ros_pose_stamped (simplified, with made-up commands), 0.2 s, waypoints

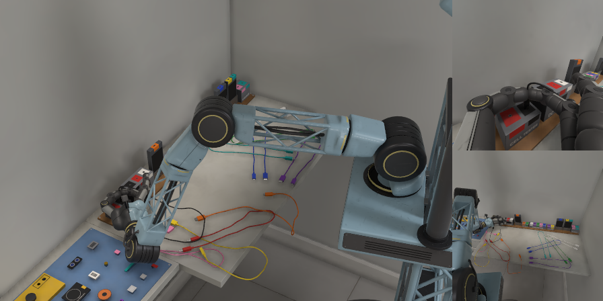R 900 23 907, 60 -80 0, -80 -60 3, 0, tips 0 -10 159, 30 95 176, 0 8 161, -30 95 176. Base. Camera 116 1435 2290, 22 -76 -61, -96 -27 -2
pose: {position: {x: 0.8997, y: 0.0228, z: 0.9074}, orientation: {x: 0.638, y: -0.305, z: 0.628, w: 0.325}}
gripper: {position: 0.0000}
thumb: {thumb_x: 0.0000, thumb_y: -0.0101, thumb_z: 0.1591}
index: {index_x: 0.0303, index_y: 0.0946, index_z: 0.1761}
middle: {middle_x: 0.0000, middle_y: 0.0080, middle_z: 0.1615}
ring: {ring_x: -0.0303, ring_y: 0.0946, ring_z: 0.1765}
base: {forward: 0.0000, left: 0.0000, turn_left: 0.000}

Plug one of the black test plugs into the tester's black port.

pose: {position: {x: 0.8976, y: 0.0255, z: 0.8981}, orientation: {x: 0.645, y: -0.304, z: 0.622, w: 0.324}}
gripper: {position: 0.0002}
thumb: {thumb_x: 0.0000, thumb_y: 0.0117, thumb_z: 0.1418}
index: {index_x: 0.0303, index_y: 0.0952, index_z: 0.1763}
middle: {middle_x: 0.0000, middle_y: -0.0260, middle_z: 0.1323}
ring: {ring_x: -0.0303, ring_y: 0.0942, ring_z: 0.1766}
base: {forward: 0.0001, left: 0.0000, turn_left: 0.000}
